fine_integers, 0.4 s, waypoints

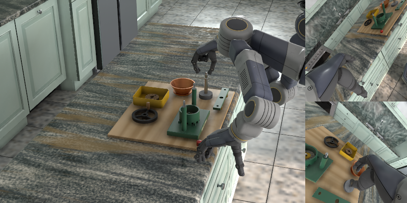R 454 -410 1041, 6 0 -100, 98 -18 6, 32, tips 15 23 124, 24 70 126, 7 69 125, -10 40 66, -21 39 60. L 369 290 1084, 0 0 -100, -82 57 0, 96, tips 15 12 123, 21 -105 124, 4 -106 125, -13 -107 122, -28 -104 102. Base. Camera 384 1392 1865, 14 -87 -47, -99 -14 -3
45386,-40953,104128,23824,19879,671,3202,1494,2277,12446,2397,7042,12557,654,6916,12522,-972,4011,6621,-2104,3890,5981,36869,28983,108424,-14508,27862,68,9600,1506,1230,12298,2107,-10533,12430,396,-10636,12503,-1252,-10687,12155,-2813,-10439,10221,0,0,0

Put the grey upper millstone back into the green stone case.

44358,-46003,103200,23707,19768,722,2599,1498,2481,12445,2398,6760,12553,653,6762,12523,-974,4019,6564,-2104,3890,5882,36836,29000,108419,-14378,27997,63,9600,1509,1205,12307,2108,-10567,12423,399,-10640,12499,-1252,-10687,12155,-2813,-10438,10221,-10,32,-5
